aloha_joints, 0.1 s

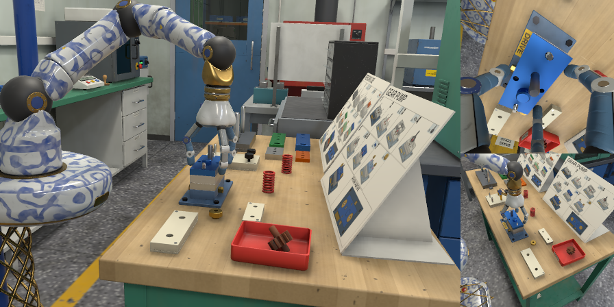R joints 114 -53 101 104 54 73 -36, 491 105 929, -2 -1 -100, 99 14 -2, 91, tips 0 -54 147, 46 27 147, -46 27 146. Torso joints 497. Base. Camera 811 -840 1210, -28 93 -25, 96 29 4
[1.993, -0.920, 1.765, 1.811, 0.935, 1.280, -0.632, 0.64, 0.000, -0.054, 0.147, 0.046, 0.027, 0.147, -0.046, 0.027, 0.146, 0.497, 0.000, 0.000, 0.000]

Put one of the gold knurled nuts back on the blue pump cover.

[1.989, -0.913, 1.755, 1.805, 0.925, 1.290, -0.627, 0.64, 0.000, -0.053, 0.147, 0.046, 0.027, 0.147, -0.046, 0.027, 0.146, 0.497, 0.000, 0.000, 0.000]
